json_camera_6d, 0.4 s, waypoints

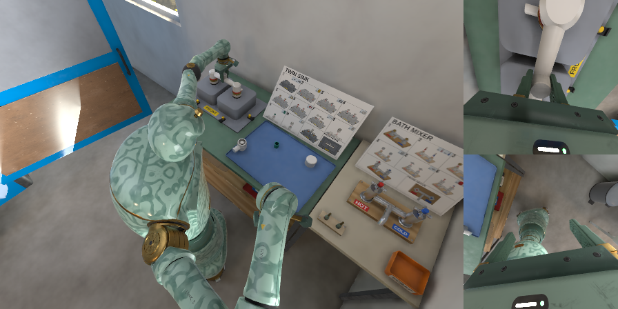R 107 226 673, 3 56 83, 1 83 -56, 110. L -45 -479 1402, 3 56 83, -67 63 -40, 31. Base. Camera 1067, -3 -56 -83
{"right": {"position": [0.107, 0.226, 0.673], "rotation": [1.000, -0.021, -0.017, 0.008, 0.827, -0.563], "gripper": 0.110}, "left": {"position": [-0.045, -0.479, 1.402], "rotation": [0.744, 0.542, -0.390, -0.667, 0.627, -0.402], "gripper": 0.031}, "base": [0.000, 0.000, 0.000]}

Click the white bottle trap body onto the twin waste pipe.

{"right": {"position": [0.107, 0.226, 0.673], "rotation": [1.000, -0.021, -0.017, 0.008, 0.827, -0.562], "gripper": 0.110}, "left": {"position": [-0.046, -0.479, 1.402], "rotation": [0.745, 0.541, -0.391, -0.667, 0.628, -0.402], "gripper": 0.050}, "base": [0.000, 0.000, 0.000]}
